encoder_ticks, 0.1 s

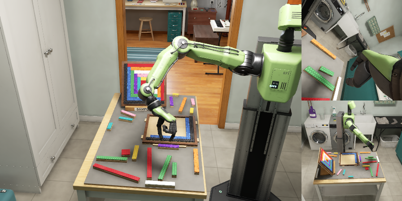R joints -42 114 74 61 35, 476 -459 198, 40 6 -91, 1 100 7, 16, tips 15 25 124, 16 69 125, 7 44 74, -10 40 66. Torso joints 735. Base. Camera 1497 -209 946, -84 -27 -47, -30 95 0
1567,3349,2893,2744,2449,16,15,25,124,16,69,125,7,44,74,-10,40,66,735,0,0,2048

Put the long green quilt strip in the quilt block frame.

1572,3351,2887,2755,2454,16,15,25,124,15,68,125,7,44,73,-10,40,65,707,0,0,2048
